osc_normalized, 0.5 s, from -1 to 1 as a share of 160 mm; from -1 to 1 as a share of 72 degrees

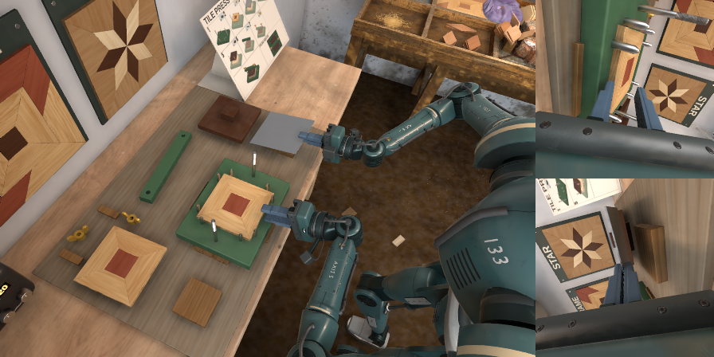R 527 -287 76, 98 -3 -20, -20 0 -98, 2. L 515 -3 75, 95 1 -32, 32 0 95, 30. Base. Camera 381 409 848, 19 -54 -82, -91 -41 6

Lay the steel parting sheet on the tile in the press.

[-0.001, 0.005, 0.009, 0.000, 0.000, 0.000, 1.00, -0.012, 0.000, 0.000, 0.000, 0.000, 0.000, 0.45, 0.000, 0.000, 0.000]
